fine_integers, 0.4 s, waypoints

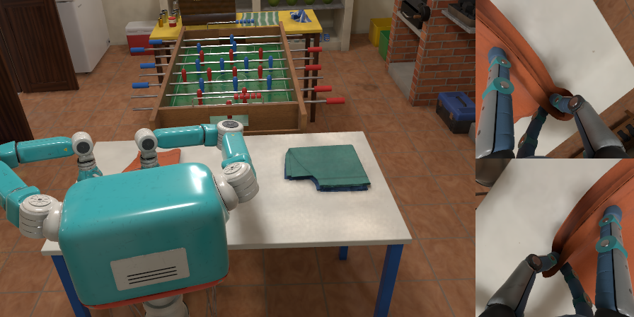R 324 -17 92, -13 3 -99, 97 -18 -14, 1, tips 0 0 122, 81 0 120, 0 15 122, -75 0 122. L 363 191 93, -14 2 -99, -97 18 14, 0, tips 0 0 121, 80 0 120, 0 -14 123, -82 0 119. Base. Camera -931 -96 1055, 81 -15 -56, -21 -98 -5
32449,-1700,9195,-23256,-19418,1268,129,0,23,12193,8067,0,12018,0,1492,12221,-7517,0,12186,36256,19055,9297,19446,-23363,-1600,36,0,-27,12138,8030,0,12040,0,-1403,12304,-8247,0,11915,0,0,0

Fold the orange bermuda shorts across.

33266,-1838,10283,-23260,-19420,1261,0,0,3040,9072,8529,0,11703,0,-2844,7940,-7559,0,12152,37095,18979,10371,19404,-23313,-1710,0,0,-2912,9154,8415,0,11760,0,3038,7680,-8539,0,11696,-13,-2,4
